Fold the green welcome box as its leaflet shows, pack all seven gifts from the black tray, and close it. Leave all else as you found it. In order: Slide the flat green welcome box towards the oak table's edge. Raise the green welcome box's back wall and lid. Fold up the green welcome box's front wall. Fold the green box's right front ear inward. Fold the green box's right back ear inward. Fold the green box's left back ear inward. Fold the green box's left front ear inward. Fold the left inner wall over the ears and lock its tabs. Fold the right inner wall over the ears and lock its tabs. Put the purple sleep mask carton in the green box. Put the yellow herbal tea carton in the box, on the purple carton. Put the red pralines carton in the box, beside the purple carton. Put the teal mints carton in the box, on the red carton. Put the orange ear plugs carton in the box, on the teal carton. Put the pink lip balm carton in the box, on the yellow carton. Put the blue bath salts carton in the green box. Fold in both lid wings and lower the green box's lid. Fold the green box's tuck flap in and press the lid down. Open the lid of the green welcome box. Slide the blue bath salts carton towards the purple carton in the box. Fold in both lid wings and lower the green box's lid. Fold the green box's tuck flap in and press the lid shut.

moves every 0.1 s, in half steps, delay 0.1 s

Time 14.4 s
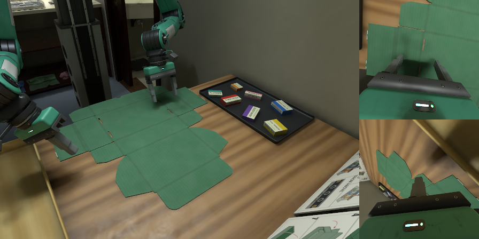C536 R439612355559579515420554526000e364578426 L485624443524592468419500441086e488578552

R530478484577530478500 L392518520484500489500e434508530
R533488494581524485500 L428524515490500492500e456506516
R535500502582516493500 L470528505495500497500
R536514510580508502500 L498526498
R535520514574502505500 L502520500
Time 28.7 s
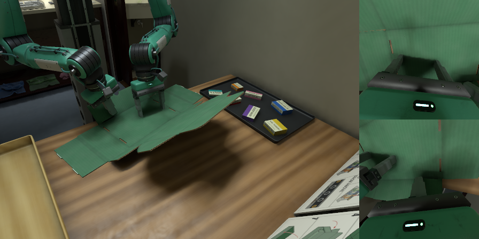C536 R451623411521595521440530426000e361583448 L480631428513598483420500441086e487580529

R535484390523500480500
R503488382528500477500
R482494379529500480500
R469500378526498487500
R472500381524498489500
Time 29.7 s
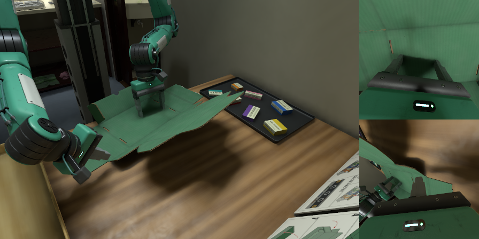C536 R459620357537573557451568445000e386561401 L480631428513598483420500441086e487580529

R538502463508500501500
R537522491
R534548530500500500500
R520544545495502497500
R502508532489504494500
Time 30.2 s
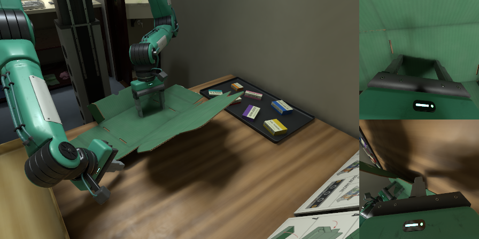C536 R468627358538571560452570447000e398551395 L480631428513598483420500441086e487580529

R484484523486506490500
R482476522486506488500
R482478522488508488500
R484478523488508488500
R485476529482508489500
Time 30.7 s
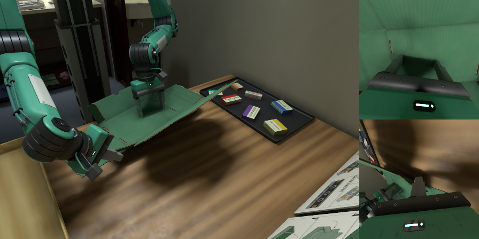C536 R464622363548574548455567441000e382568410 L480631428513598483420500441086e487580529

R483470542474508493500
R488468555470510493500
R495472564469510496500e456542592
R508478566469508498500
R518488566474506501500
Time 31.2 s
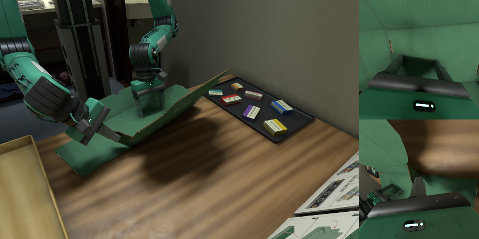C536 R462614376555581523452552429000e370580432 L480631428513598483420500441086e487580529

R528498562478506502500
R535508557482504503500
R539520548487504505500
R544530539489504506500
R545538526489502506500
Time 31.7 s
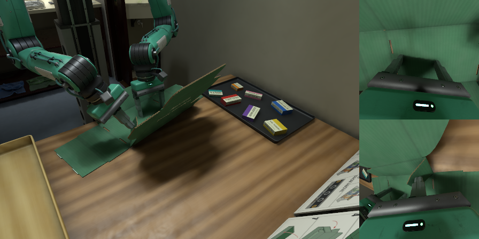C536 R471618389552585507447539424000e371582444 L480631428513598483420500441086e487580529

R548546516489502504500
R538540505492502503500
R517520503
hold
R498500500
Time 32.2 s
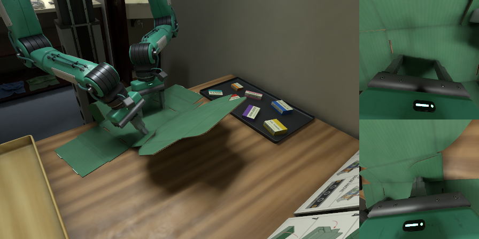C536 R479625391550587502445534423000e376581445 L480631428513598483420500441086e487580529

hold
hold
hold
hold
R500502498
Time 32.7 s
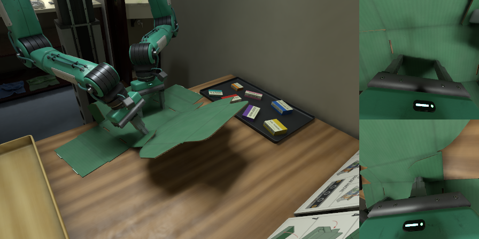C536 R479625391550587502445534423000e376581445 L480631428513598483420500441086e487580529

hold
hold
hold
R462460523492502503500
R421424547485504509540e437514556
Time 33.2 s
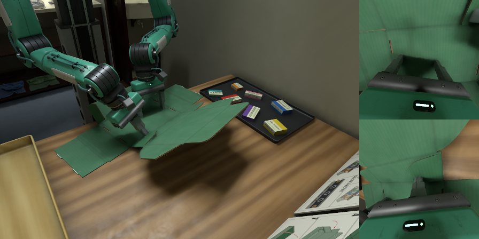C536 R477623392549587501445532423000e374582446 L480631428513598483420500441086e487580529

R394412556473506519540
R386420545464508527540
R376440523468508524523
R377466508479506516500
R411522504489504508500
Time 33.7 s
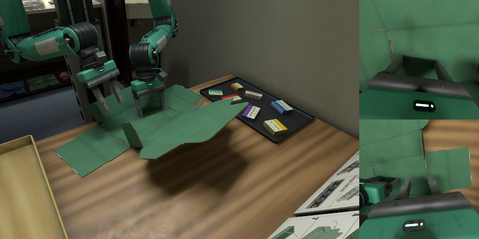C536 R447605401533591476437502422046e352583459 L480631428513598483420500441086e487580529

R458576506
R492600503
R506592497
R518562487
R528538477
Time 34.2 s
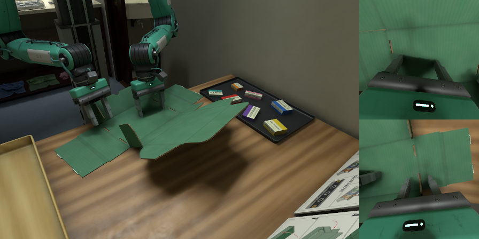C536 R443626400531591474436500423046e346583461 L480631428513598483420500441086e487580529

R539518468
R542518464
R546522461
R543524466
R527524479498500498500
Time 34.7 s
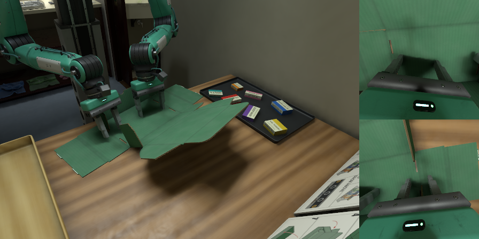C536 R455630391531592475436500423046e358584453 L480631428513598483420500441086e487580528

R509522492
R502520498
hold
hold
L496502509
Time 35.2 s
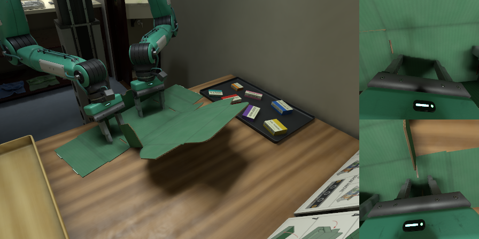C536 R456630390531592475437500423046e359583452 L480631428513598482420500441086e487580528

L500484512501498506460
L527470527486484525460
L559462546472470548460
L583468562468472557460
L595474564470482556462
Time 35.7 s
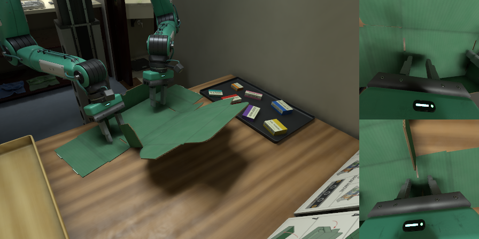C536 R456630390531592475437501422046e359584452 L490625437490594469434470431017e491578546

L607482564473494554500
L614486554476502549500
L620488523483504538500
L621488484487504529500
L615496450492506524500
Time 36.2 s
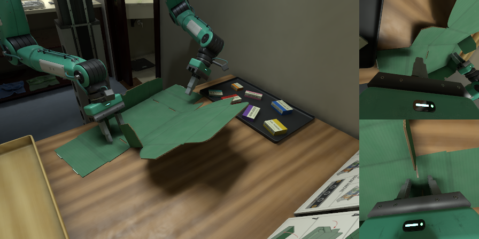C536 R456630390531592475437500422046e359583452 L520621446456576453453436440000e506569555

L599508439495504519500
L542532439498502511500
L481548451498500500500
L444514482490492479500
L439462513483484462500
